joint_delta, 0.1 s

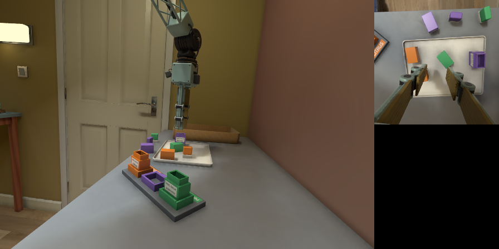R joints -11 50 75 -1 56 -110, 948 171 141, -2 -1 -100, 85 52 -2, 51. Torso joints 143. Base. Camera 441 -385 252, 69 71 -15, 72 -69 8

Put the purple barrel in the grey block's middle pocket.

R484535425510528466500 B500500500
